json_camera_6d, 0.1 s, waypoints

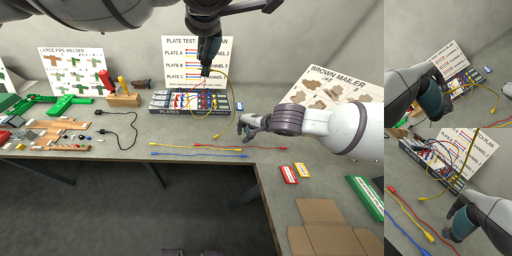R 245 39 623, 2 65 76, -18 -74 65, 14, tips 21 34 153, 23 82 155, 9 54 93. L 39 -178 402, -4 57 82, -4 82 -57, 0, tips 24 -44 132, 27 -69 135, 9 -56 79. Base. Camera 1352, 0 -63 -78
{"right": {"position": [0.245, 0.039, 0.623], "rotation": [-0.983, 0.148, -0.105, -0.181, -0.742, 0.646], "gripper": 0.014, "thumb": [0.021, 0.034, 0.153], "index": [0.023, 0.082, 0.155], "middle": [0.009, 0.054, 0.093]}, "left": {"position": [0.039, -0.178, 0.402], "rotation": [0.999, 0.052, 0.009, -0.037, 0.820, -0.572], "gripper": 0.000, "thumb": [0.024, -0.044, 0.132], "index": [0.027, -0.069, 0.135], "middle": [0.009, -0.056, 0.079]}, "base": [0.000, 0.000, 0.000]}

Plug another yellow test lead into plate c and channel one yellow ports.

{"right": {"position": [0.233, 0.036, 0.625], "rotation": [-0.983, 0.148, -0.105, -0.181, -0.742, 0.646], "gripper": 0.014, "thumb": [0.021, 0.034, 0.153], "index": [0.023, 0.083, 0.155], "middle": [0.009, 0.054, 0.093]}, "left": {"position": [0.024, -0.175, 0.411], "rotation": [0.999, 0.052, 0.009, -0.038, 0.820, -0.572], "gripper": 0.000, "thumb": [0.027, -0.055, 0.128], "index": [0.030, -0.058, 0.129], "middle": [0.009, -0.055, 0.080]}, "base": [0.000, 0.000, 0.000]}
